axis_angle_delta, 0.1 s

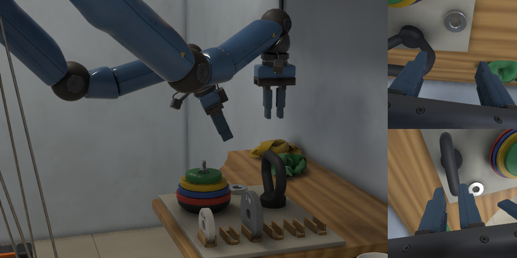R 675 -213 256, 0 0 -100, -81 59 0, 21. L 666 -54 184, 32 -26 -91, 64 77 0, 70. Base. Camera -609 -1187 580, 70 68 -22, 70 -72 -1

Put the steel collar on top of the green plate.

right position: 0.0 0.0 -2.4
left position: 0.0 0.0 -2.4
base: 0.0 0.0 0.0
